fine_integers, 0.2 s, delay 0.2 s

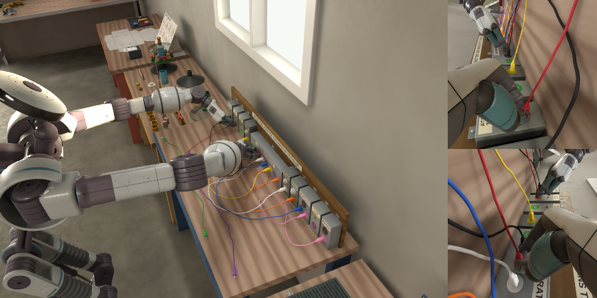R 956 128 52, 79 2 -62, 0 100 3, 0, tips 22 47 152, 24 73 155, 9 56 79. L 954 440 52, 75 -4 -66, 2 100 -3, 0, tips 22 -46 152, 24 -72 156, 9 -56 79. Base. Camera 375 -1187 1194, 24 76 -61, 93 -35 -7
95612,12761,5209,172,22374,356,0,2231,4660,15183,2395,7264,15525,902,5585,7870,95433,43989,5215,94,22933,-517,0,2229,-4615,15240,2398,-7207,15553,903,-5589,7885,0,0,0

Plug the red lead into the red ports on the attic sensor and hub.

95576,12733,5214,279,22343,276,0,2358,6092,14690,2746,5503,14925,899,5619,7951,95366,44005,5117,58,22927,-499,0,2351,-6147,14647,2749,-5447,14852,902,-5620,7963,72,-3,-14
